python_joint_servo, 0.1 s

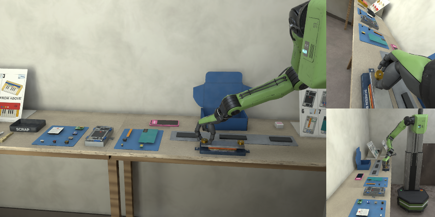R joints -25 42 96 -45 66, 344 -465 51, 4 -6 -100, 77 -63 7, 37, tips 15 21 124, 23 73 125, 6 73 125, -10 41 66. Torso joints 879. Base. Camera 482 880 675, 3 -94 -34, -100 -4 0
arm.servo_j([-0.441, 0.736, 1.669, -0.787, 1.153])
arm.gripper.move(0.037)
arm.move_thumb(0.015, 0.021, 0.124)
arm.move_index(0.023, 0.073, 0.125)
arm.move_middle(0.006, 0.073, 0.125)
arm.move_ring(-0.010, 0.041, 0.066)
torso.move(0.879)
base.move(0.000, 0.000, 0.000)

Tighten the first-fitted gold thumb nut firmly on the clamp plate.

arm.servo_j([-0.440, 0.736, 1.665, -0.786, 1.158])
arm.gripper.move(0.036)
arm.move_thumb(0.015, 0.022, 0.125)
arm.move_index(0.023, 0.071, 0.125)
arm.move_middle(0.006, 0.071, 0.125)
